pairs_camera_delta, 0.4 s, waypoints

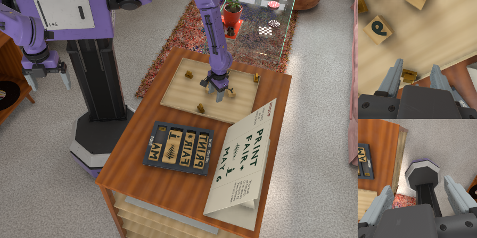R -408 -109 1017, -1 61 79, -100 6 -6, 94. L 166 -109 1439, -1 61 79, 50 69 -53, 52. Base. Camera 1156, 1 -61 -79

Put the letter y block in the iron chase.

R: position x=+0 y=+0 z=+0 | L: position x=+80 y=-62 z=+50 rotation rx=+0.4 ry=+9.5 rz=+11.7 | base forward=+0 left=+0 turn_left=+0.0
